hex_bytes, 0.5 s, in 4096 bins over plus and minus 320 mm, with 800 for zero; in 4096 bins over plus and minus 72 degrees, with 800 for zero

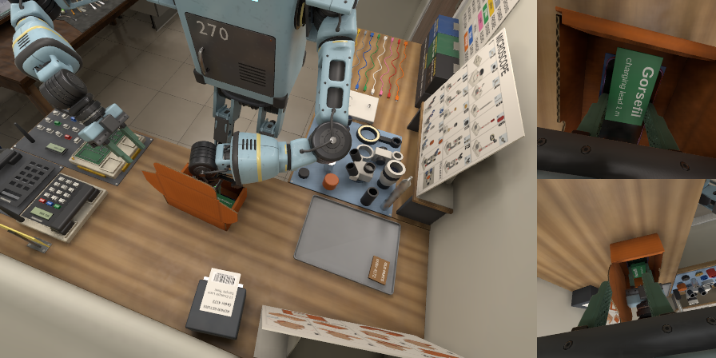R -329 643 476, 57 78 -26, 41 0 91, 43. L -123 784 412, 0 100 0, -43 0 -91, 48. Base. Camera 1612, 6 85 53, 100 -7 0

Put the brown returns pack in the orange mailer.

8008008008008008009BC7FC8007A680080080077D800800800
